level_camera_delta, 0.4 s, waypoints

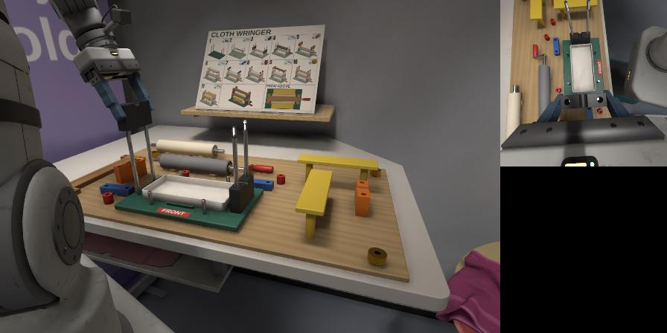R -236 97 578, 42 89 -16, -33 -2 -95, 76. Camera 299, -1 36 93, 100 2 0

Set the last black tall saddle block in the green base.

R499578500500500500489
